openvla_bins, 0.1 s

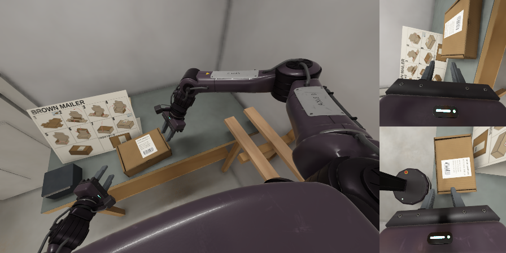R -109 39 660, -43 71 56, -51 -70 50, 40. L -321 182 564, -4 -46 89, 26 85 46, 40. Base. Head -20 54. Camera 736, 0 -58 -81

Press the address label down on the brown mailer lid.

140 120 125 128 128 128 93 128 128 128 128 128 128 93 128 128 128 128 128
